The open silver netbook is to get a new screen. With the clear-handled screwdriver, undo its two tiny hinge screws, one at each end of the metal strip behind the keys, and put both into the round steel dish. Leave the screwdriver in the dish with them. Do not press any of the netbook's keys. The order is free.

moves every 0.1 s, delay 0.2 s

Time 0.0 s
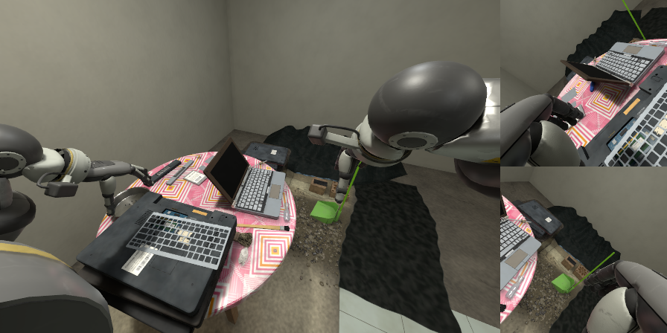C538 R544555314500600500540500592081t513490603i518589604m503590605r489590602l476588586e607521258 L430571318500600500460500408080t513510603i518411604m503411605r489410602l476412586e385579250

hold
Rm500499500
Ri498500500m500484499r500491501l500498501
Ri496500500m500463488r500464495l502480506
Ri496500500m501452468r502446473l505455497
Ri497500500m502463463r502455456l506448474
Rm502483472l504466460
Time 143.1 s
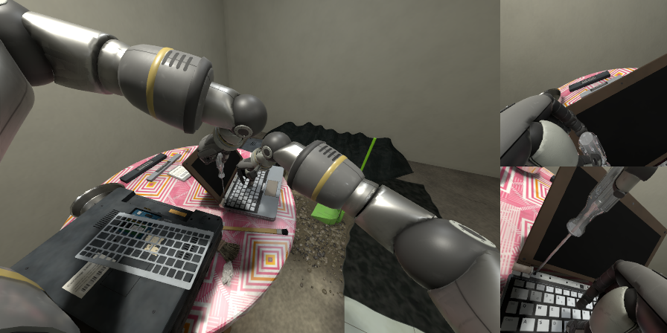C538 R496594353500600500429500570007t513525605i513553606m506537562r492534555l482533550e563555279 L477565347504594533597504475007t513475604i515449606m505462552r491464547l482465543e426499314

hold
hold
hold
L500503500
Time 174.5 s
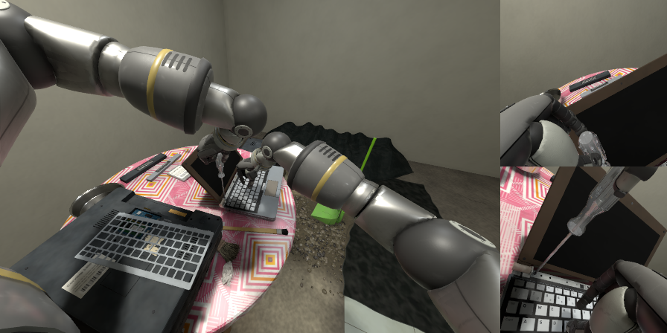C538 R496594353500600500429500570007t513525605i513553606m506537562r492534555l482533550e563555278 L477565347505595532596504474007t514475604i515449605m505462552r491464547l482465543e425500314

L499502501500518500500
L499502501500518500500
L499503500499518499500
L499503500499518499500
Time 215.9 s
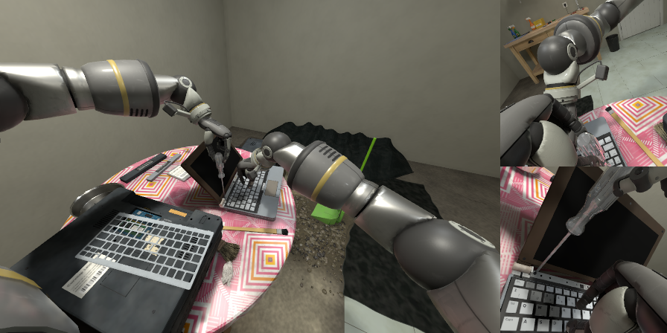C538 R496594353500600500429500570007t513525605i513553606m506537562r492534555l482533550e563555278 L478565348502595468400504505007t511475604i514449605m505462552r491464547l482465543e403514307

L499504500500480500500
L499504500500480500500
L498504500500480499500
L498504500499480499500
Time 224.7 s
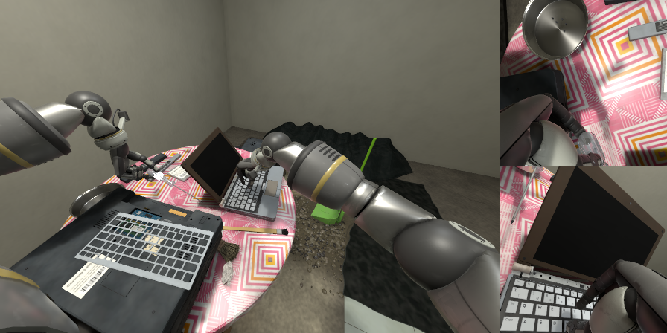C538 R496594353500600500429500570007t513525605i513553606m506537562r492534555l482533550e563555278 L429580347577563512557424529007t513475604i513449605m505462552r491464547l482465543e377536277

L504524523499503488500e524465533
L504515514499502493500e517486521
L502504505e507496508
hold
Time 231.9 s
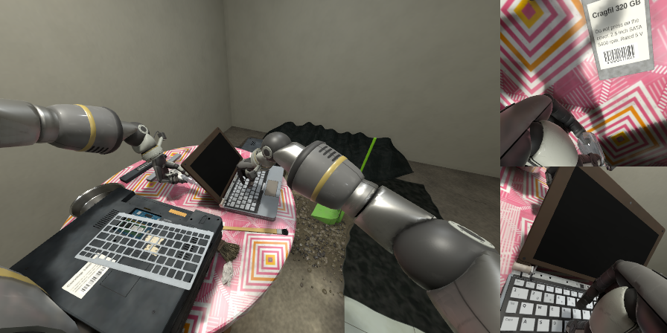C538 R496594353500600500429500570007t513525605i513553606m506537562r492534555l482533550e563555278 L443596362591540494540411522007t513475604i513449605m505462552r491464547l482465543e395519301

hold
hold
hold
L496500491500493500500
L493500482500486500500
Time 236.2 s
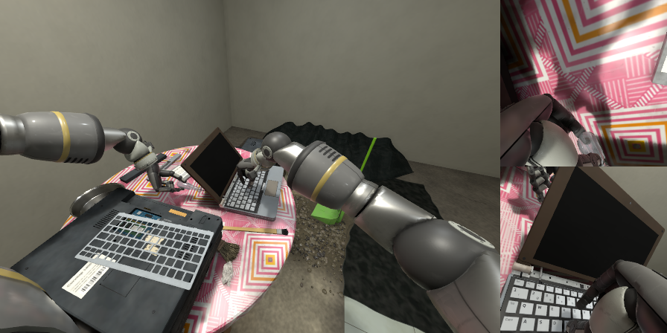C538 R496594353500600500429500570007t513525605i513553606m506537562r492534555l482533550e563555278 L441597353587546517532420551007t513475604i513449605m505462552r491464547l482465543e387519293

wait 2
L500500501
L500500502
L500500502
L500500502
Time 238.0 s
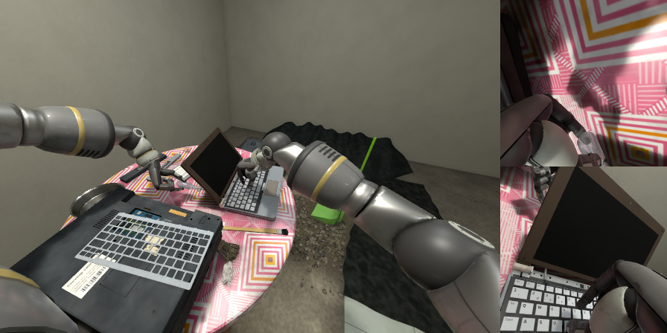C538 R496594353500600500429500570007t513525605i513553606m506537562r492534555l482533550e563555278 L441597353585550514526435572007t513475604i513449605m505462552r491464547l482465543e394517300

L499501490488490499500e496504497
R500499500 L501500487489489499500e492504493
L501500485490488499500
L501500485490488499500
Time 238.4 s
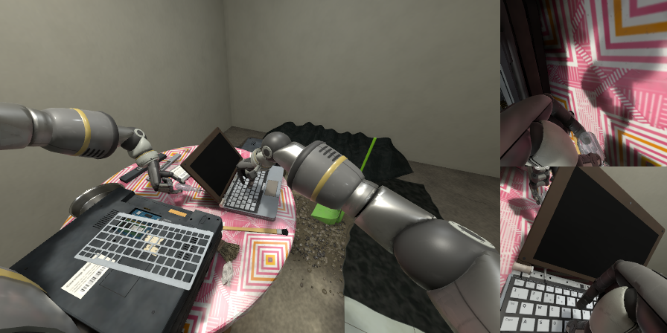C538 R496594353500600500429500570007t513525605i513553606m506537562r492534555l482533550e563555278 L441597350584553515516451586007t513475604i513449605m505462552r491464547l482465543e392519298

L502500486491489499500
L502500491494493500500
hold
hold
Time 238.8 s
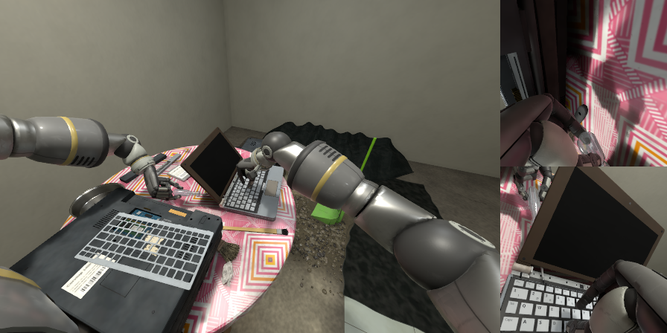C538 R496594353500600500429500570007t513525605i513553606m506537562r492534555l482533550e563555278 L442597344581554522499463593007t513475604i513449605m505462552r491464547l482465543e387521293

hold
L500500501
L501500502
L501501501500499500500
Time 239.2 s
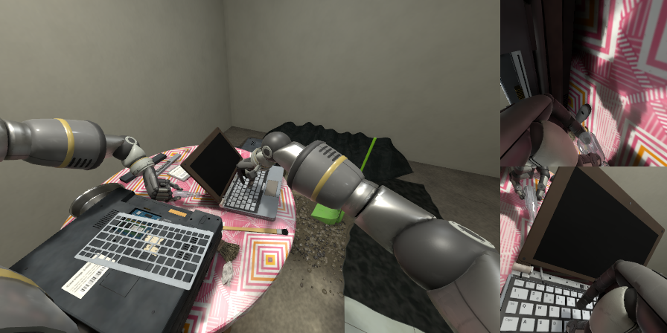C538 R496594353500600500429500570007t513525605i513553606m506537562r492534555l482533550e563555278 L442597344581555522499464593007t513475604i513449605m505462552r491464547l482465543e388521294

L501501500500498499500
L501500499501497499500
L501500499501497500500
L501500499500497500500
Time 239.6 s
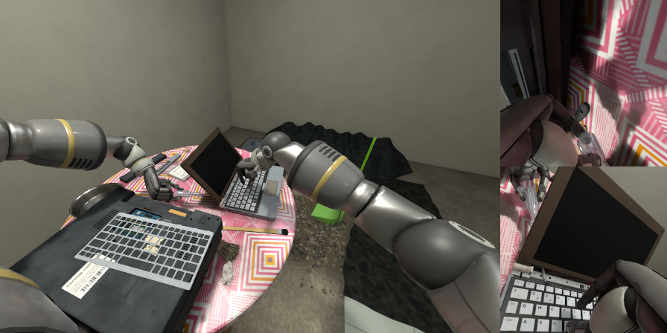C538 R496594353500600500429500570007t513525605i513553606m506537562r492534555l482533550e563555278 L442597344581554524496464593007t513475604i513449605m505462552r491464547l482465543e387522293

L502501499500498500500
L502501499500498500500
L501500499500497500500
L501500499
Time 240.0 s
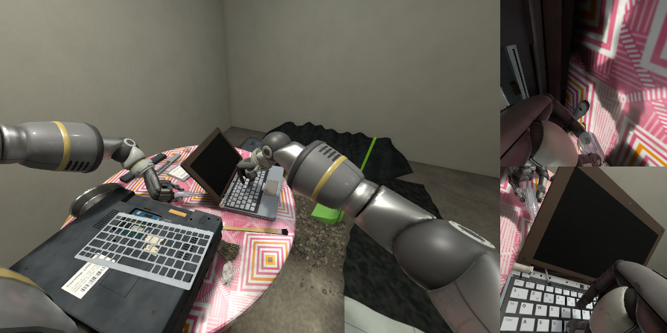C538 R496594353500600500429500570007t513525605i513553606m506537562r492534555l482533550e563555278 L443598344580554528493464593007t513475604i513449605m505462552r491464547l482465543e386522292

L501500498500499499500
L501500498500499500500
hold
hold
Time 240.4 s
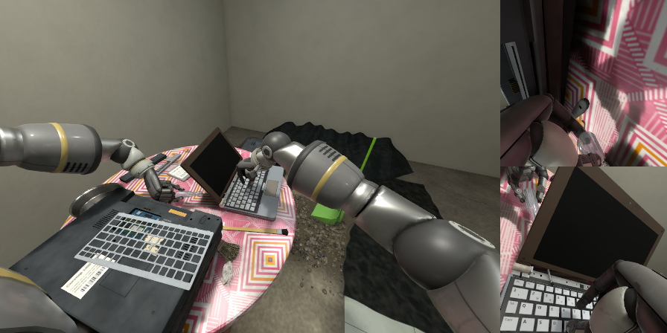C538 R496594353500600500429500570007t513525605i513553606m506537562r492534555l482533550e563555278 L443598344579554529490464593007t513475604i513449605m505462552r491464547l482465543e385523291

L500501500
L500501501
L501500502
L501500503
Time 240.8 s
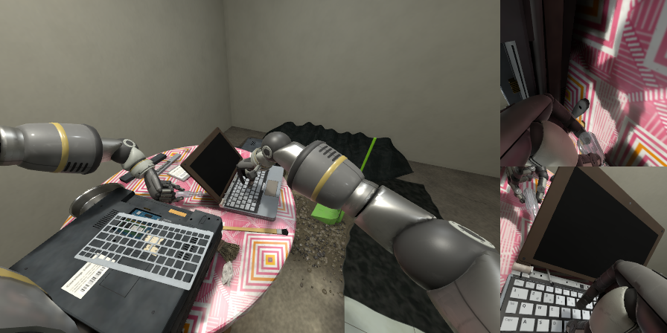C538 R496594353500600500429500570007t513525605i513553606m506537562r492534555l482533550e563555278 L443598344579554529491464593007t513475604i513449605m505462552r491464547l482465543e385522291

L500500503
L500500503
L500500503
L500500503
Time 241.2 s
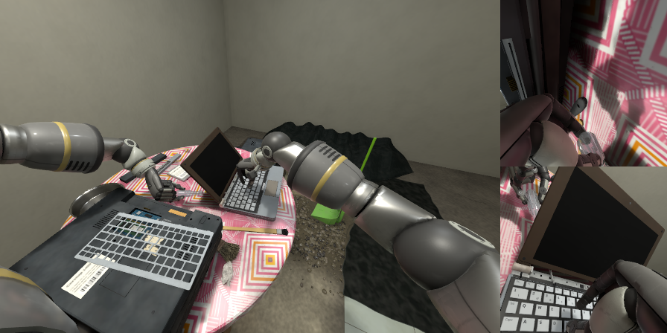C538 R496594353500600500429500570007t513525605i513553606m506537562r492534555l482533550e563555278 L444598345579554530490464593007t513475604i513449605m505462552r491464547l482465543e386522292

L500500502
L500500502
hold
hold
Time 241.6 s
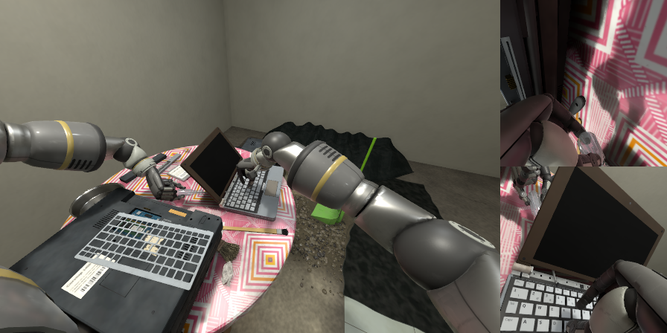C538 R496594353500600500429500570007t513525605i513553606m506537562r492534555l482533550e563555278 L443598346579554530490464593007t513475604i513449605m505462552r491464547l482465543e387522293

L499499499
L499499497
hold
hold
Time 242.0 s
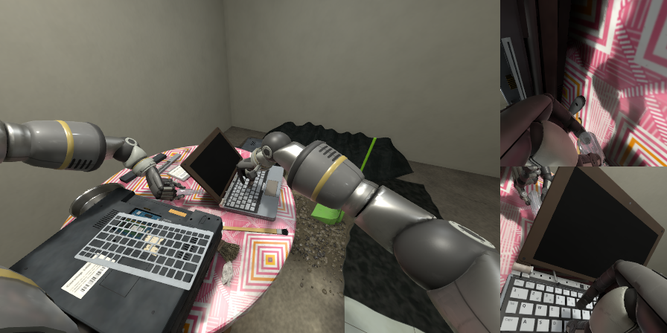C538 R496594353500600500429500570007t513525605i513553606m506537562r492534555l482533550e563555278 L443598346579554530490464593007t513475604i513449605m505462552r491464547l482465543e387522293

hold
L486495502503504502500
L473490505505508503500
L472488507507511505500
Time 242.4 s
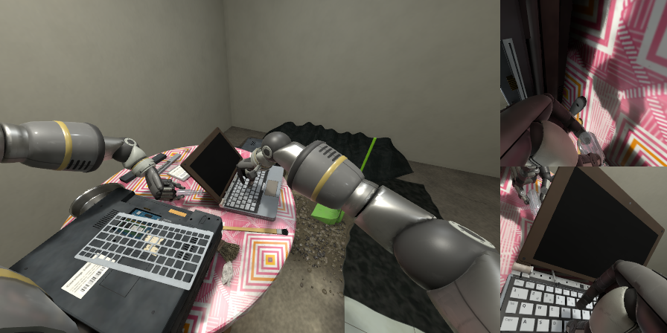C538 R496594353500600500429500570007t513525605i513553606m506537562r492534555l482533550e563555278 L441597346579554529493462592007t513475604i513449605m505462552r491464547l482465543e386522291

L478488508509513506500
L486489508511512506500
L492490507512512506500
L495490505512512506500
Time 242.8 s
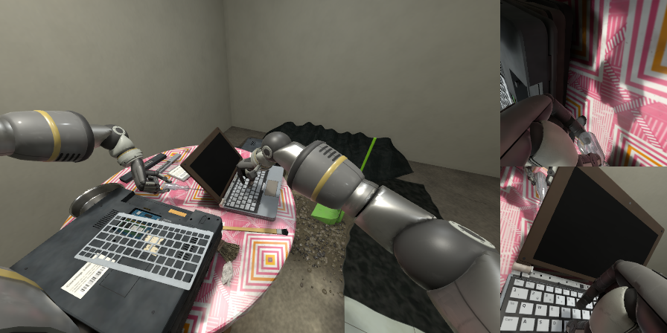C538 R496594353500600500429500570007t513525605i513553606m506537562r492534555l482533550e563555278 L431592349579557522512450586007t513475604i513449605m505462552r491464547l482465543e385521290

L496490504512511506500
L496489503513511506500
L497488502513511505500
L498488501512512505500
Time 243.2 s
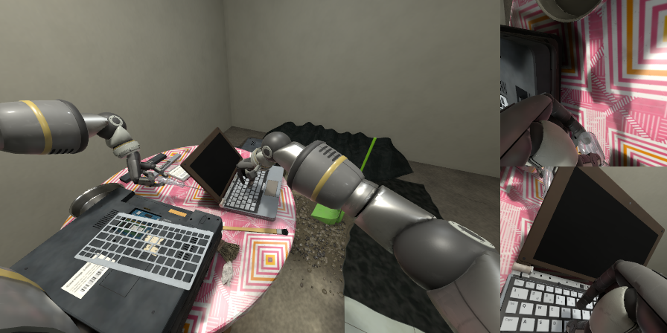C538 R496594353500600500429500570007t513525605i513553606m506537562r492534555l482533550e563555278 L429587351577561520532437571007t513475604i513449605m505462552r491464547l482465543e382521287

L498488499512512506500
L498486495512511507500
L498483489513510507500
L499480482513509507500e492552477
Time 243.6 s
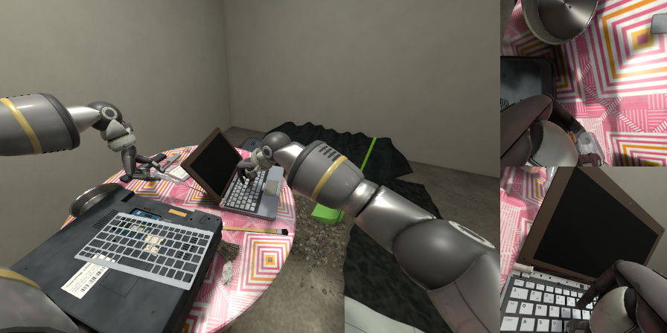C538 R496594353500600500429500570007t513525605i513553606m506537562r492534555l482533550e563555278 L427582350574564518549429551007t513475604i513449605m505462552r491464547l482465543e378528281

L499479478513508509500
L502480483512508510500
L508482492510509510500
L512484498508511511500
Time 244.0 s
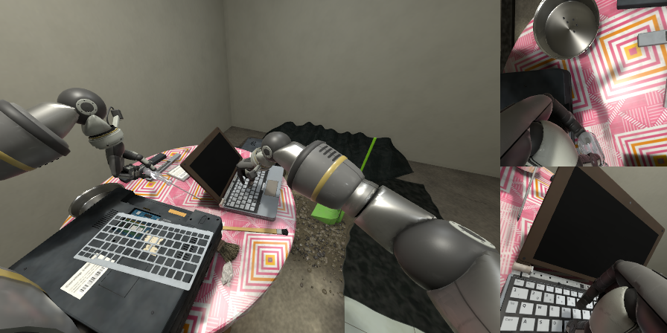C538 R496594353500600500429500570007t513525605i513553606m506537562r492534555l482533550e563555278 L427573342568570522564429529007t513475604i513449605m505462552r491464547l482465543e376545273

L514485501507512512500
L515485502507512511500
L516486501507512511500
L517487500507511511500
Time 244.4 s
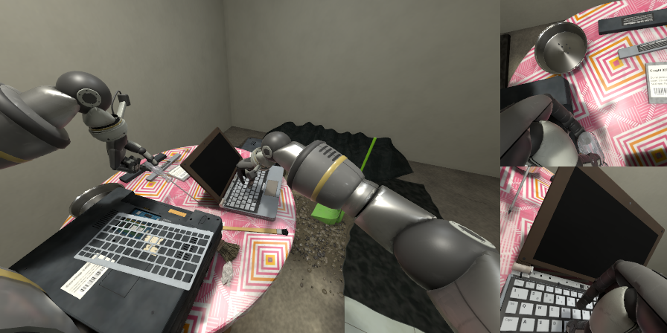C538 R496594353500600500429500570007t513525605i513553606m506537562r492534555l482533550e563555278 L433566342559579519579439508007t513475604i513449605m505462552r491464547l482465543e377536277

L518488498507511511500
L519488498507512511500
L519489497508512511500
L520490496508511511500
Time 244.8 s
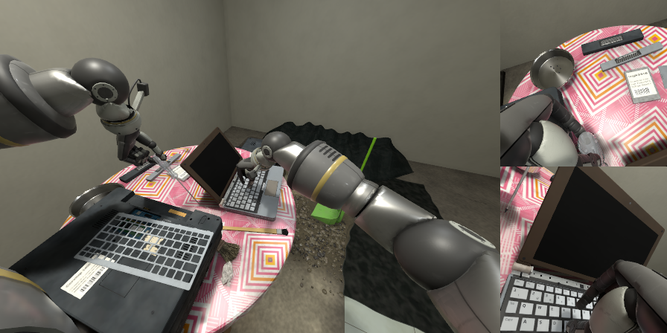C538 R496594353500600500429500570007t513525605i513553606m506537562r492534555l482533550e563555278 L440561341547586519588454487007t513475604i513449605m505462552r491464547l482465543e379523282

L520491496507511511500
L521491495507512511500
L521492493507512511500
L521494491508511511500
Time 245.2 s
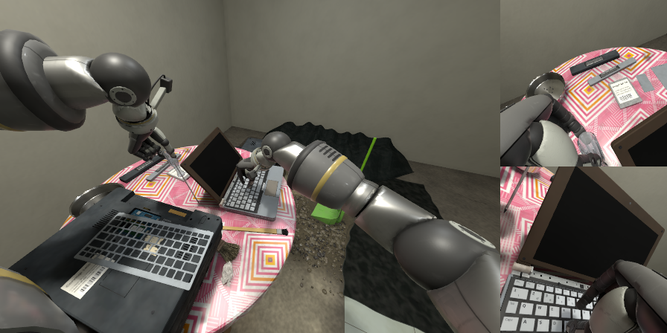C538 R496594353500600500429500570007t513525605i513553606m506537562r492534555l482533550e563555278 L449557340535591522590473467007t513475604i513449605m505462552r491464547l482465543e385509287

L522495491508511511500
L522496490507512512500
L522497489507512511500
L520498490505513507500
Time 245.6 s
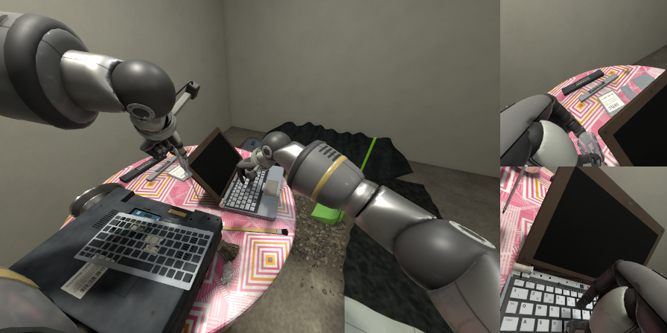C538 R496594353500600500429500570007t513525605i513553606m506537562r492534555l482533550e563555278 L458554336523594527586494449007t513475604i513449605m505462552r491464547l482465543e395496292

L519498492503515504500
L520498494502517502500
R500500500 L523497496501518501500
L521496500500518500500
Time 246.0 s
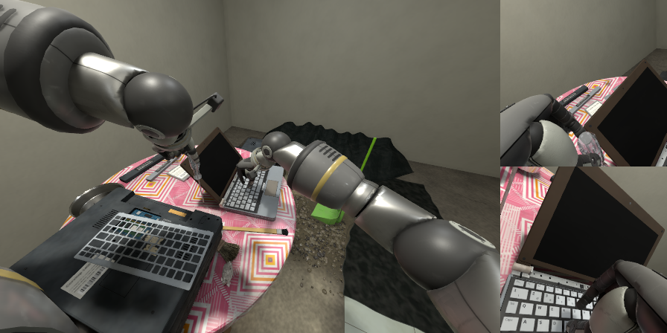C538 R496594353500600500429500570007t513525605i513553606m506537562r492534555l482533550e563555278 L467554332521594528572504431007t513475604i513449605m505462552r491464547l482465543e401490294

L518495505499518499500
L514493514500518499500
L511491521500518500500
L508491526500518500500
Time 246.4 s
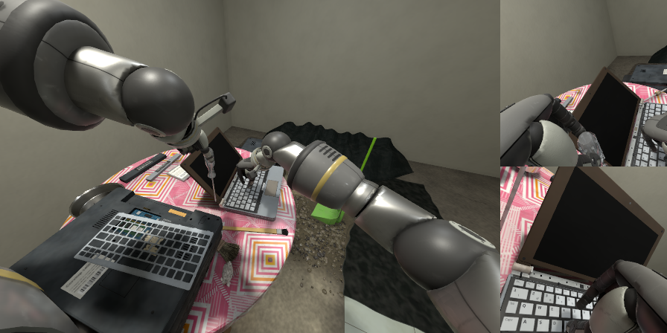C538 R496594353500600500429500570007t513525605i513553606m506537562r492534555l482533550e563555278 L476551335528594521551504414007t513475604i513449605m505462552r491464547l482465543e400491294

L505491527500516500500
L502494518500510500500
hold
L500499500t503476490i504523490
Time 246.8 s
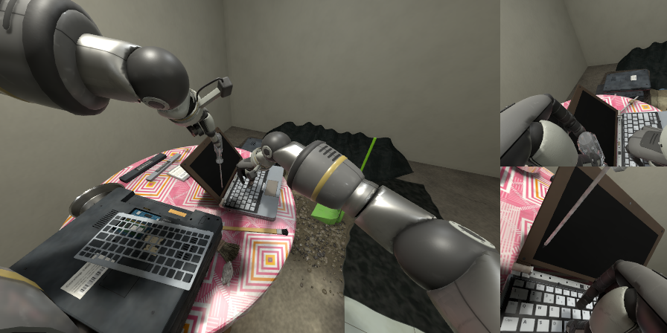C538 R496594353500600500429500570007t513525605i513553606m506537562r492534555l482533550e563555278 L479548345532594514530504405007t513475604i513449605m505462552r491464547l482465543e396494293

hold
R501499501500501500500 L501500502501501500500
R507493507503506502500 L503498511501506500500t503479492i502521491
R514487514506511504500 L505496520500510500500t503481493i502520492
